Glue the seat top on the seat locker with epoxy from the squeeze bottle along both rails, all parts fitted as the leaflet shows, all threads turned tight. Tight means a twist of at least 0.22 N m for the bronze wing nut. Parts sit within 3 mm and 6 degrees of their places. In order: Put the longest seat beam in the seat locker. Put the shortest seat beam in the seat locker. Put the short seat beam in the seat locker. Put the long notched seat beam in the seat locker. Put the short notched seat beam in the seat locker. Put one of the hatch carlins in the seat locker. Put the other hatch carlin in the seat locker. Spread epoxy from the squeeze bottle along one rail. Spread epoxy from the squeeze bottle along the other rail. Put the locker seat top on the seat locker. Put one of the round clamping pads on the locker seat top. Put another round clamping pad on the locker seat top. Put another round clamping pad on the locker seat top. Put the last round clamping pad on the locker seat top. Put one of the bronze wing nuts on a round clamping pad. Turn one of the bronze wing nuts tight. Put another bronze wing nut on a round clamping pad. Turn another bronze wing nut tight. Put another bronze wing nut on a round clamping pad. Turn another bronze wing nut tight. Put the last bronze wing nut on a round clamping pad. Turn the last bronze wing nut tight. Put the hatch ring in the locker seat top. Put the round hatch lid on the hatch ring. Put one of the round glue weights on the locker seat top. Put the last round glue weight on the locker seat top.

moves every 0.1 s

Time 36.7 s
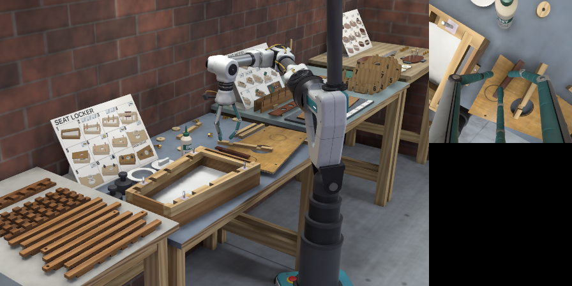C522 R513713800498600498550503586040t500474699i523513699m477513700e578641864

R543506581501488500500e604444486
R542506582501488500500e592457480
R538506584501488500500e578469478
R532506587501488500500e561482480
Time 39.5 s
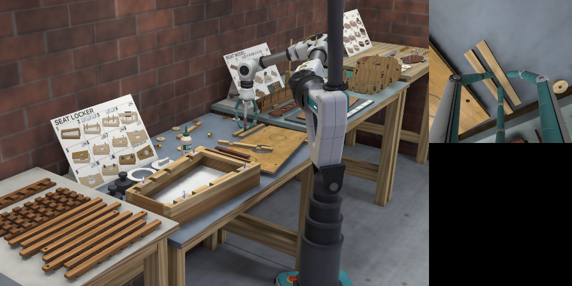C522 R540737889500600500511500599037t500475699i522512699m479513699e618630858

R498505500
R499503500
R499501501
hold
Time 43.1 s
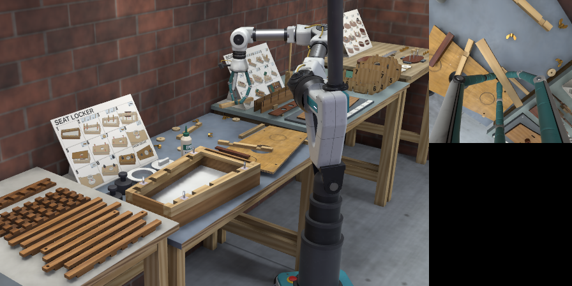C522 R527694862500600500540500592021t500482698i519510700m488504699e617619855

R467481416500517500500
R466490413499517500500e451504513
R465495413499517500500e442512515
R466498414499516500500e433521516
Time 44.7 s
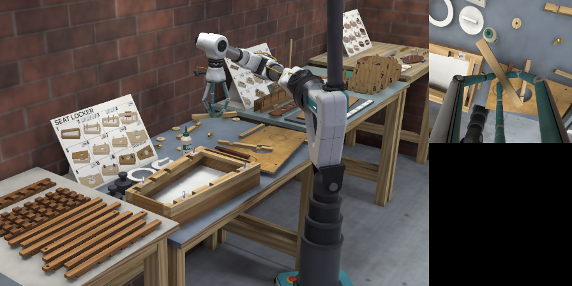C522 R502689801500600500573500568021t500482698i518510700m488504699e557654859

R495498485500503500500e485505494
R496498485e487503495
R495499485500502500500e488499495
R492499477500504500500e481499492
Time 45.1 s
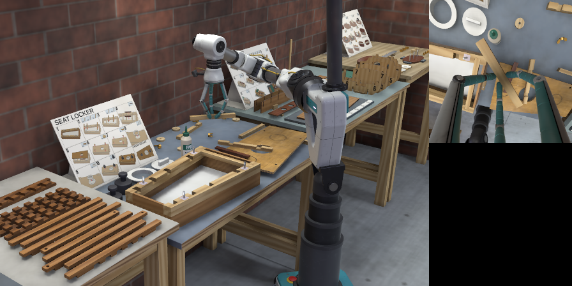C522 R500689796500600500575500566021t500482698i518510700m488504699e551656857

R485499461500507500500e465498484
R478499443500511500500e448495473
R472499428500513500500e438489465
R468498419500515500500e434478456
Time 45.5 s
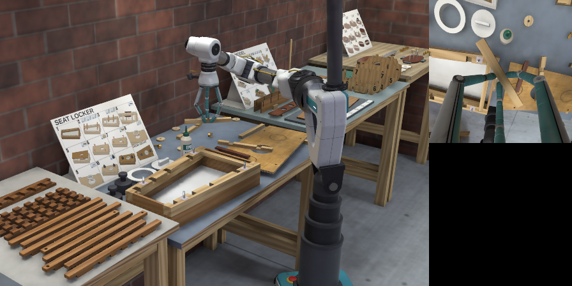C522 R494690782501600500581500559021t500482698i518510700m488504699e536655850

R467498415500515501500e438469453
R466497413500516501500e442461448
R466498413500516501500e448457445
R466498413500517501500e450464438
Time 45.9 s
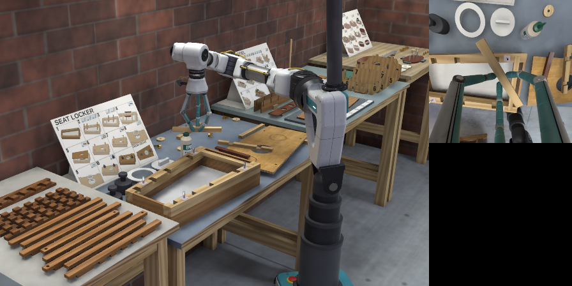C522 R484690756501600500589499545021t500482698i518510700m488504699e517644833

R466498414500516501500
R466499414500516501500
R466499413499516501500
R466499412499516501500
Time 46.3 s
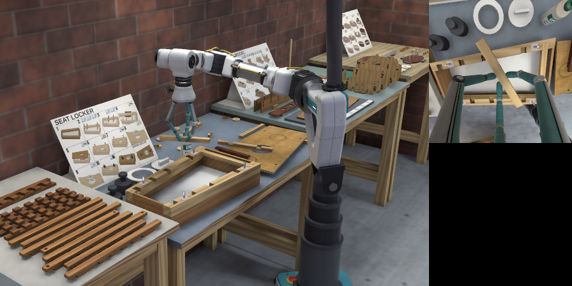C522 R473689730501600500596499529021t500482698i519510700m488504699e502637810

R466499412499517501500
R466499412500516501500
R466502413500517501500
R466508414500517501500
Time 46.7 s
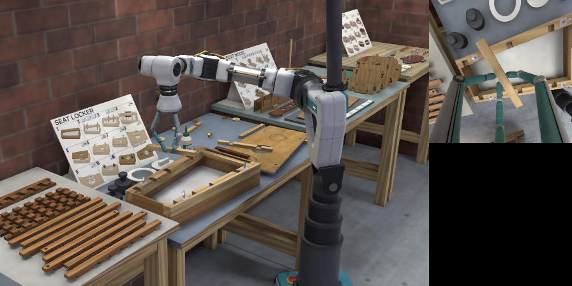C522 R462690703502600500599498511021t500482698i519510700m488504699e493635783

R469521419500517502500
R472535428499517502500
R479546445499514502500
R486550463499510501500
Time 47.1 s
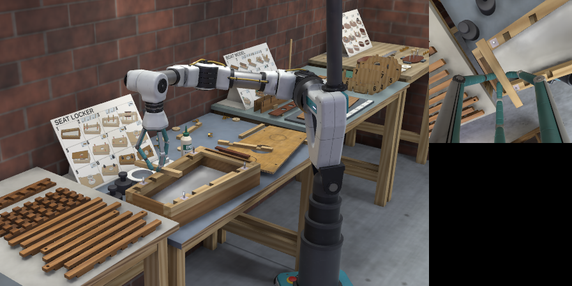C522 R453698680501600500600499494021t500482698i518510700m488504699e492638758

R493545481499506501500
R497535492
R500521497
R501511499
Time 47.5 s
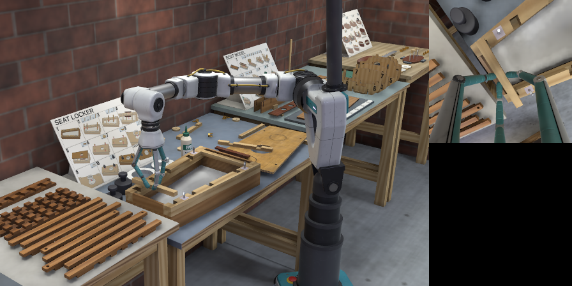C522 R450711675501600500599499488021t500482698i518510700m488504699e492644754

hold
hold
hold
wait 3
R502499500
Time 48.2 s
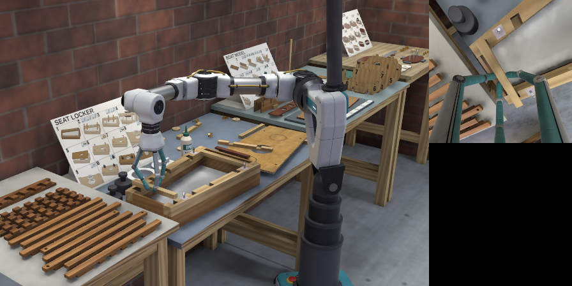C522 R450712675501600499599499488021t500482698i518510700m488504699e492645754

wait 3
R502499499
hold
hold
R501500499501500500500
R501503499
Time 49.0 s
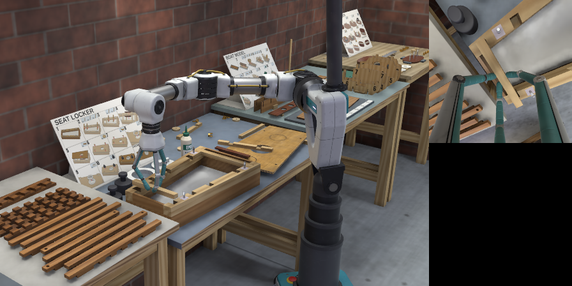C522 R451712675501600499599499488021t500482698i518510700m488504699e492645754

R501505499502499500500
R501506500
R501507500
R501507500
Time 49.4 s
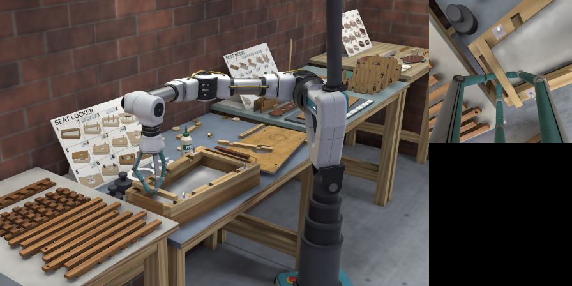C522 R451714675501600501599499489021t500482698i518510700m488504699e492646753

R501507499
R501507499
R501507499
R501507500
